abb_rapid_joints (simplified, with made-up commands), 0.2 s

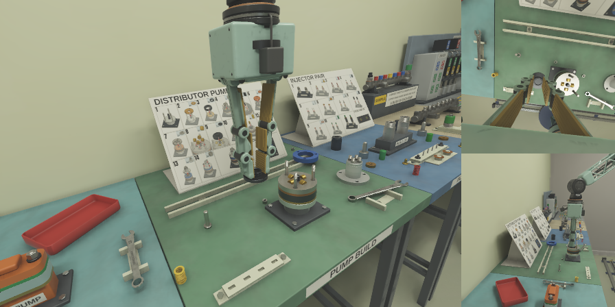R joints 27 29 95 1 55 23, 723 -353 157, 2 0 -100, -78 -62 -2, 25. Torso joints 9. Base. Camera 695 54 344, 17 -91 -37, -99 -15 -9
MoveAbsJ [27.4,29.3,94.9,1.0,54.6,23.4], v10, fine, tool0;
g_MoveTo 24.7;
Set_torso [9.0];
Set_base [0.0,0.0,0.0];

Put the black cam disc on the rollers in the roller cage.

MoveAbsJ [30.9,27.0,97.3,0.0,55.4,20.4], v300, fine, tool0;
g_MoveTo 20.2;
Set_base [0.1,0.1,0.0];
